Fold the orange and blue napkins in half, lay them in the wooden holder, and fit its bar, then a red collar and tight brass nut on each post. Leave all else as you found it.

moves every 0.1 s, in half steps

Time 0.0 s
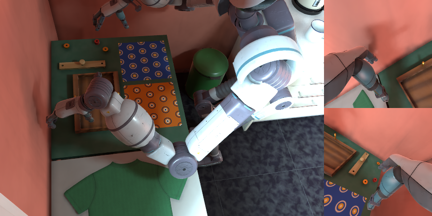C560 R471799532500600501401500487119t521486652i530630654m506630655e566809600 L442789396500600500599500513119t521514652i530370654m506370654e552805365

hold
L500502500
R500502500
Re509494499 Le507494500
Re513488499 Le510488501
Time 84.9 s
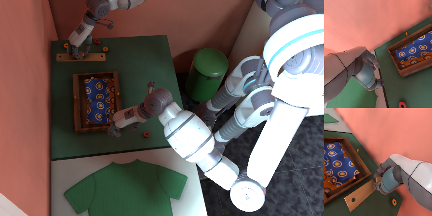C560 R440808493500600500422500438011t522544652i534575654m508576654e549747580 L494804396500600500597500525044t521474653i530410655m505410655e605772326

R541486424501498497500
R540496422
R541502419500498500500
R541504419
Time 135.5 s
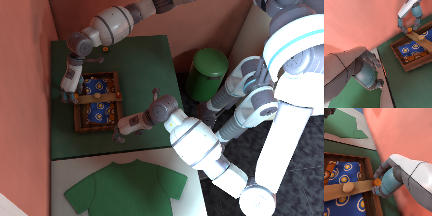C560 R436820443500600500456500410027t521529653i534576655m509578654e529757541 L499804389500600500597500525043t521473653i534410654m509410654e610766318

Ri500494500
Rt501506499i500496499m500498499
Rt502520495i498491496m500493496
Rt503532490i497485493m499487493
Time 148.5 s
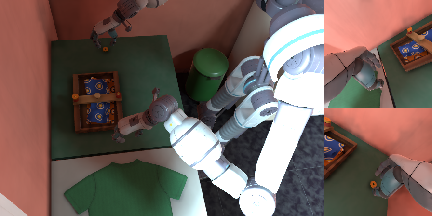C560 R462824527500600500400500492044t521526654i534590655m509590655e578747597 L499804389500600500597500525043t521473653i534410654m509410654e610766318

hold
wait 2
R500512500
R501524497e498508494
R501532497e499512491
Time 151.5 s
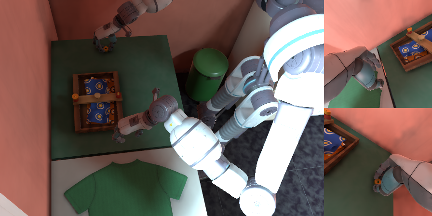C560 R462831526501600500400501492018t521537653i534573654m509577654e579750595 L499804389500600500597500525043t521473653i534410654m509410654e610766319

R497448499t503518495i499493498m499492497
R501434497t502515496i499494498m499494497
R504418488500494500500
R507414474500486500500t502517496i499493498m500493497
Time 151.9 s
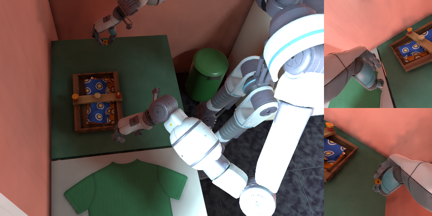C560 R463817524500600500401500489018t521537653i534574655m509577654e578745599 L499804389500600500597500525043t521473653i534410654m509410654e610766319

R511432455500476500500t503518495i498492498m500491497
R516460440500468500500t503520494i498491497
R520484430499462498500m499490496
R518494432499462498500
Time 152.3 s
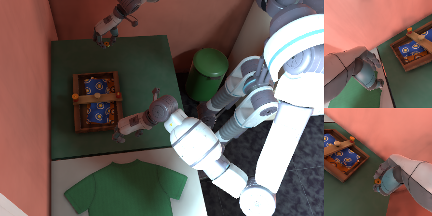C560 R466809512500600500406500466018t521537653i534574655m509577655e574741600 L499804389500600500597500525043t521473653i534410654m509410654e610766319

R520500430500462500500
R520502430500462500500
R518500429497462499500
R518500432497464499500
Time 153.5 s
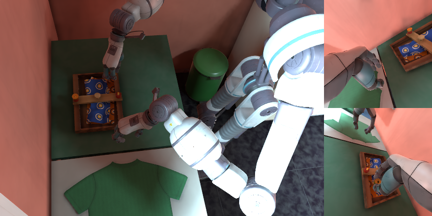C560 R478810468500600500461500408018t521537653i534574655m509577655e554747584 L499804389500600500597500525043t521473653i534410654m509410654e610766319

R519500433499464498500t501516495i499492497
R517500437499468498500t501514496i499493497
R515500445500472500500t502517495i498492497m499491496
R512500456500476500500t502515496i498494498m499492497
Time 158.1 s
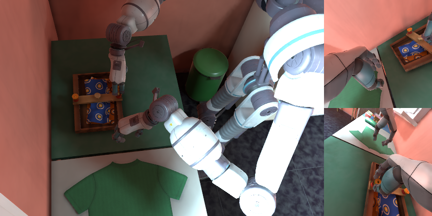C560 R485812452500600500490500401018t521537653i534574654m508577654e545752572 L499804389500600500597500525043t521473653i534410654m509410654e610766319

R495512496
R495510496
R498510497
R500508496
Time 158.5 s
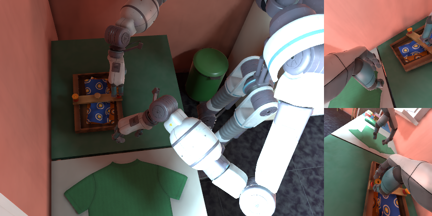C560 R484815451501600500490500401018t521537653i534574654m508577654e545753571 L499804389500600500597500525043t521473653i534410654m509410654e610766318

R501506497
R499506498
R500506500
R500506500
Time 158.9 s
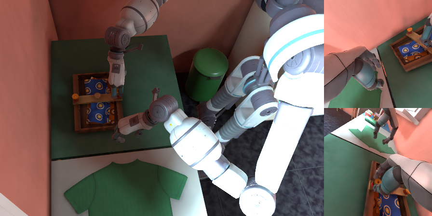C560 R484816451500600500490500401018t521537653i534574654m508577654e545754570 L499804389500600500597500525043t521473653i534410654m509410654e610766319

hold
R501504502t501515496m500493497
Rt501514496
Rt501515496m500492497
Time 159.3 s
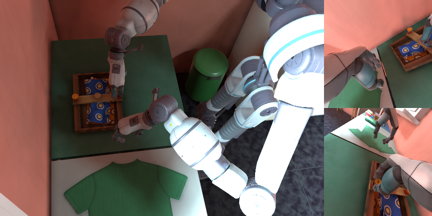C560 R484816451500600500490500401018t521537653i534574655m509577654e545754570 L499804389500600500597500525043t521473653i534410654m509410654e610766319

Rt502516496i498493498m500491497
Rt502519495i498491497m499489496
R500502500500510500500
R500504500500520500500
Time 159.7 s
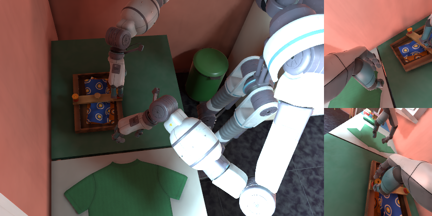C560 R484817451501600500485500401018t521538653i534574655m508577654e546754570 L499804389500600500597500525043t521473653i534410654m509410654e610766319

R500506500501530502500
R500504500501540502500t502516496i499492498m500491497
R500504500500548500500t501514497i499493498m500492497
R499502498500554500500t501515496i499492497m500490496
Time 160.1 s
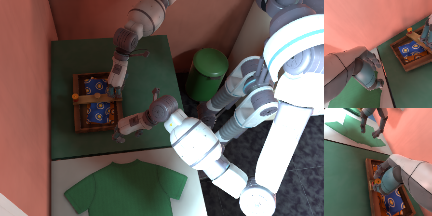C560 R484818451501600500456500410018t521537654i534574655m508578655e551758571 L499804389500600500597500525043t521473653i534410654m509410654e610766318

R499502498500552500500t502517495i498491497
R500502500501544502500t501514496i498493498m500492497
R500500500499526503500t500505499i499498500m500497499
Rt500499500i500501500m500501500
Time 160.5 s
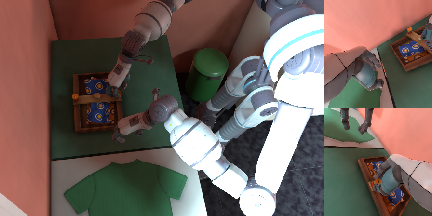C560 R484818451501600500435500424019t521537654i534575655m509578655e558764569 L499804389500600500597500525043t521473653i534410654m509410654e610766318

hold
Rt500499500i500501500m500501500
Ri500501500
Rt500497500i500503500m500503500
Rt500494499i500509499m500507499
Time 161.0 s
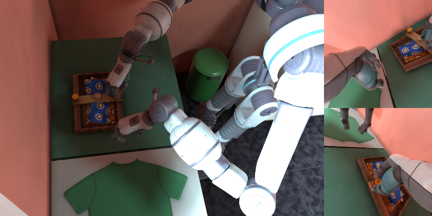C560 R484818451500600500435500424025t521534654i534578655m509582655e558765569 L499804389500600500597500525043t521473653i534410654m509410654e610766319

Rt500492499i500511499m500509499
Rt500493500i500510500m500508500
Rm500504500
Rm500501500
hold
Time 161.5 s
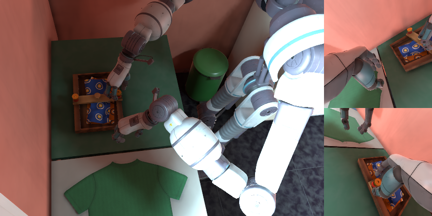C560 R484818451500600500435500424043t521526653i534589655m509590654e558764569 L499804389500600500597500525043t521473653i534410654m509410654e610766319

hold
hold
R490506492
R482512483
R492510469
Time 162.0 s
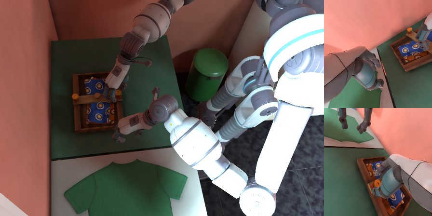C560 R482819448500600500435500424045t521524654i534589655m509590654e557765567 L499804389500600500597500525043t521473653i534410654m509410654e610766319

R503504460
R494498454t501504499
R476498459
R459498477t500510499
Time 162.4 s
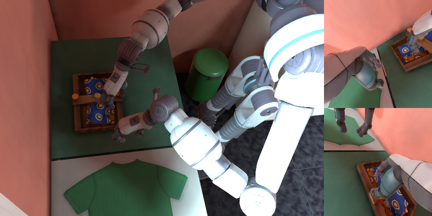C560 R480820440500600499435500424047t525522654i534589655m509590654e554769560 L499804389500600500597500525043t521473653i534410654m509410654e610766319

R451500501t497509499
R459500529t494506499e481480512
R477502546t493501499
R502504551t494498500
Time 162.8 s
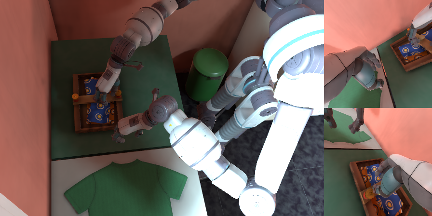C560 R473819445500600500435500424035t521534652i534590655m509590654e551766560 L499804389501600500597499525043t521473653i534410654m509410654e610766318

R524502541t496494501
R540502522t498492502
R547502499t501492501
R539500475502500499500t504495501
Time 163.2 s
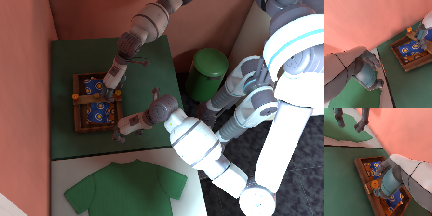C560 R481820449500600500435500424045t515524653i534590655m509590654e556765566 L499804389500600500597500525043t521473653i534410654m509410654e610766319

R526500459t506498501
R500498452t507502500
R477498457t506506500
R459498477t503509499
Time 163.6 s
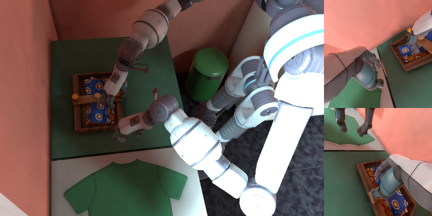C560 R480820440501600500435501424049t526520654i534590655m509590654e554768560 L499804389500600500597500525043t521473653i534410654m509410654e610766318

R451500501t499510499
R458500527t495508499
R474502545t492503499
R502504551t492499500
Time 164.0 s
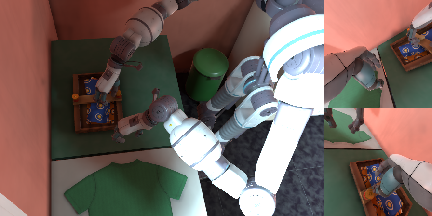C560 R473819445500600500435501424035t523534652i534590655m509590654e551766560 L499804389500600500597500525043t521473653i534410654m509410654e610766318

R525504543t494494501
R541502523t497492501
R547500499t500491501
R539500475t503493501
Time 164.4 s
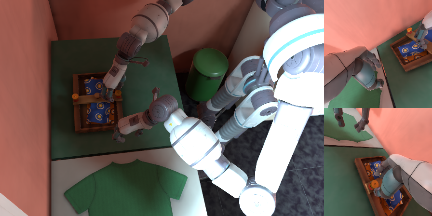C560 R481820449500600500435500424045t515525653i534590655m509590654e556765566 L499804390500600500597500525043t521473653i534410654m509410654e610766319

R525500458t506496501
R500498452t507501501
R477498457t506506500
R460500478t503509500
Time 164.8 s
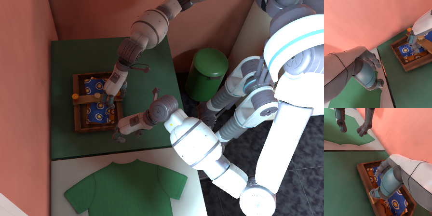C560 R480820440501600500435501424050t526519654i534590655m509590654e554769560 L499804389500600500597500525043t521473653i534410654m509410654e610766318

R452500500t499511499
R458500527t495509499
R474500545t492504499
R501504549t492499500e511480543
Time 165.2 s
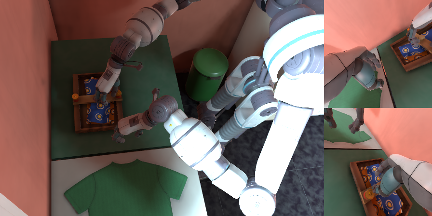C560 R473819444500600500435500424035t525534652i534590655m509590654e551766560 L499804389500600500597500525043t521473653i534410654m509410654e610766318

R523504543t494494501
R541504523t497492501
R549502502t500491501
R541500476t503492501
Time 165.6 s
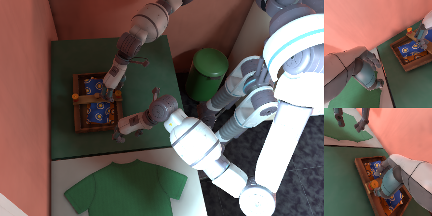C560 R481820449500600500435500424044t515525653i534590655m509590654e555765566 L499804390500600500597500525043t521473653i534410654m509410654e610766319

R525500458t506496501
R500500452t507500500
R476498459t506505500
R459498477t503509499
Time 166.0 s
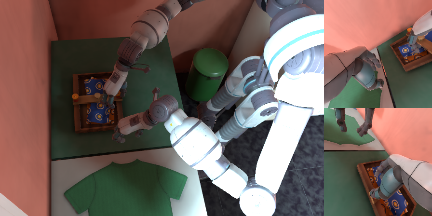C560 R480820440501600500435501424051t526518654i534590655m509590654e554768560 L499804389500600500597500525043t521473653i534410654m509410654e610766319

R452500500t499511499
R458500527t495510499
R473500546
R499504550t491500500
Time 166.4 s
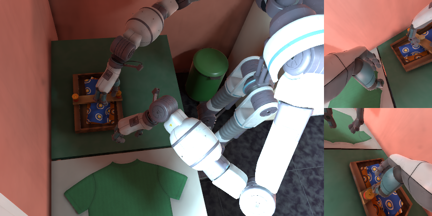C560 R473819445500600500434500424034t524535652i534590655m509590654e551766560 L499804389500600500597500525043t521473653i534410654m509410654e610766318

R523504543t493495501
R541504523t495491501
R548500500t499491501
R539500475t503494501
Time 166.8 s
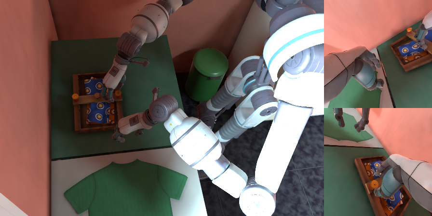C560 R481820449500600500435500424044t515525653i534590655m509590654e556765566 L499804390500600500597500525043t521473653i534410654m509410654e610766319

R525500458t506497501
R499498453t507501501
R477498457t506506500
R459498477t504511499
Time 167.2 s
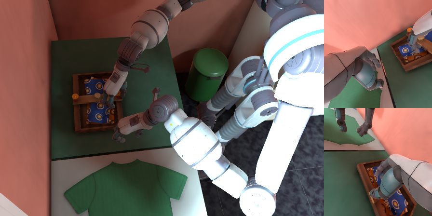C560 R481820441501600500435501424052t524517654i534590655m509590654e554769560 L499804389500600500597500525043t521473653i534410654m509410654e610766318

R452500500t499512499
R457500525t495509499
R471500544t491505499
R499504550t491499500
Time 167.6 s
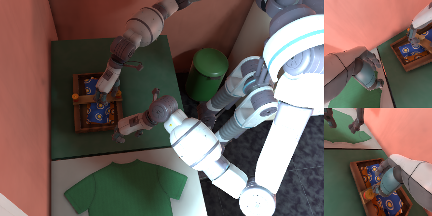C560 R473819445500600500435500424034t524535652i534590655m509590654e551767559 L499804389500600500597500525043t521473653i534410654m509410654e610766318

R524502544t493495500
R541502523t496492501e524492534
R547500503t500491501e521498522
R536502501t503494501
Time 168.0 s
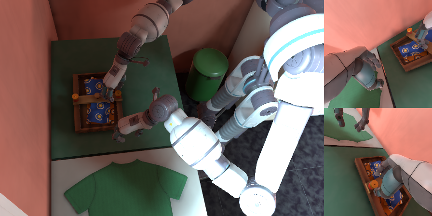C560 R480819450500600500435500424042t515527653i534590655m509590654e556765567 L499804389500600500597500525043t521473653i534410654m509410654e610766319

R526506507t505497501
R511502510t504500500
R505500508500496500500
R502500503500472500500t501502500
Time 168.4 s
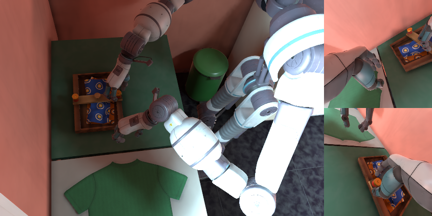C560 R484820451500600500437500422044t521525653i534590655m509590654e558765569 L499804389500600500597500525043t521473653i534410654m509410654e610766318

R498500501500450500500
R497498499500460500500
R498500501499482498500
R502500499499496498500
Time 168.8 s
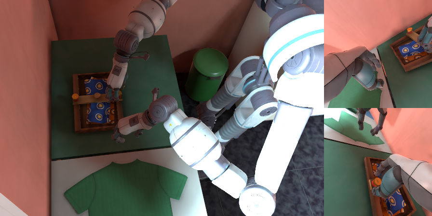C560 R483820451500600500457500410043t521526653i534590655m509590654e552759571 L499804389501600500597499525043t521473653i534410654m509410654e610766319

R500498500
Rt500502500i499498500m500498500
R502498499t500503500m500499500
R503496498t501509498i499495499m500496499
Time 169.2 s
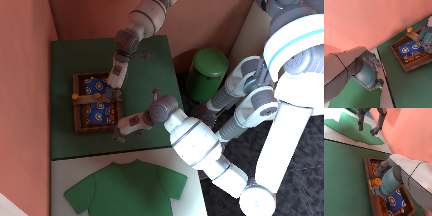C560 R484820451500600500457500410039t521529653i533588655m509589654e552758571 L499804389500600500597500525043t521473653i534410654m509410654e610766319

Rt500502500i500497500m500498500
R503498501t500503500i500496500m500496500
Ri501496501m500496501
R500500500t500503500i500495500m500496500
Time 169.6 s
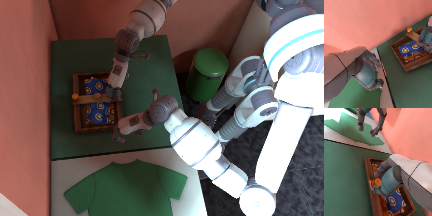C560 R484819451500600500457500410030t522533653i534583655m509584655e552758571 L499804389500600500597500525043t521473653i534410654m509410654e610766319

Rt500503500i500494500m500495500
Rt500503501i500494500m500495500
Rt500503500i500494500m500495500
Rt500504500i500497500m500495500
Rt499500500i500500499m500495500
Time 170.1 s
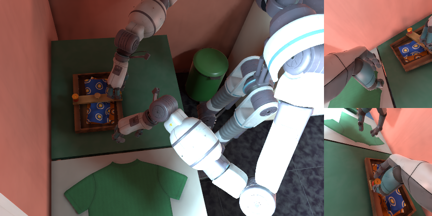C560 R484819451500600500457500410021t522535654i534576655m509578655e552758571 L499804389500600500597500525043t521473653i534410654m509410654e610766319

Rt500509498i499494498m500496498
Rt502523493i498487496m500491495
R500500500500504500500t503527491i498486496m499489495
R500500500500524500500m499489495
R500500500500546500500t504528491i497486496m499488495
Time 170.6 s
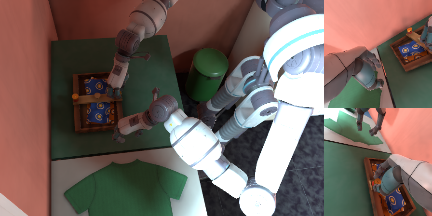C560 R484819451500600500454500411017t521538653i534574654m508576654e554760571 L499804389500600500597500525043t521473653i534410654m509410654e610766319

R500500500500560500500t505531489i497485495m500486494
R498500501500562500500t506534487i497483494m500484493
R498500501501562502500t507536486i496482493m499483492
R498500501503562501500i496483493
